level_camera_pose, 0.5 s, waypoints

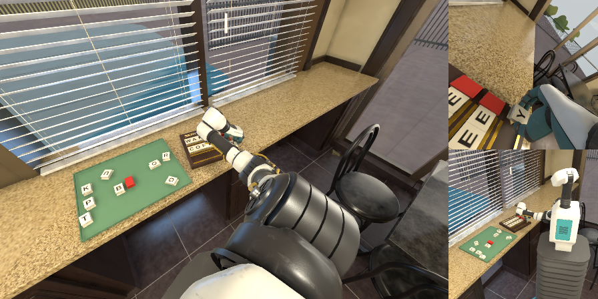R 46 618 644, 0 100 0, 92 0 40, 29, tips 15 25 124, 23 69 125, 6 69 125, -10 42 56, -22 42 51. Base. Head -56 46. Camera 676, 0 72 69, 100 0 0
R511655411500600500592500540029t500500500i500500500m500500500r500500500l500500500 B500500500 E500500

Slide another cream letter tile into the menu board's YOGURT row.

R511657411500600500591500541014t500517496i499491498m499492497l501499501 E501500
